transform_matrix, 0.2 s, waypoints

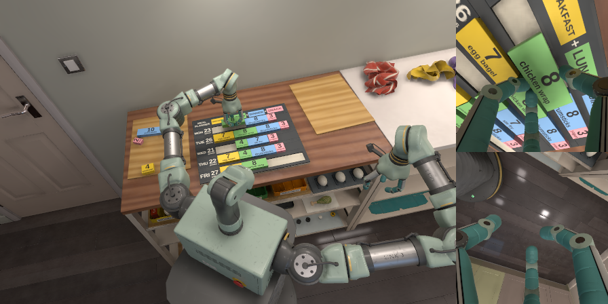R 428 -356 166, 0 0 -100, 56 -83 0, 48, tips 0 -54 147, 18 11 147, -19 10 147. L 562 301 61, -6 -5 -100, 77 63 -8, 31, tips 0 48 146, 8 -7 146, -10 -7 147. Base. Camera -220 -212 1041, 50 36 -79, 48 -87 -10
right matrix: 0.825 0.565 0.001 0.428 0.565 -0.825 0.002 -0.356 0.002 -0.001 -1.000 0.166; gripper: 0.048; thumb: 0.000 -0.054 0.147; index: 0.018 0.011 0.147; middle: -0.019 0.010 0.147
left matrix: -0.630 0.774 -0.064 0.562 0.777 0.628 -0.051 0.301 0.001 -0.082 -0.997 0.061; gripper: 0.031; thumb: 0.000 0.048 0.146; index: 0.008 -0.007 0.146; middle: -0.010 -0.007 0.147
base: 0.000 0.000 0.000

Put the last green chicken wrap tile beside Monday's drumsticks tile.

right middle: -0.018 0.010 0.147
left matrix: -0.633 0.772 -0.054 0.562 0.774 0.631 -0.051 0.301 -0.005 -0.075 -0.997 0.059; gripper: 0.016; thumb: 0.000 0.034 0.144; index: 0.004 0.000 0.143; middle: -0.006 0.003 0.142
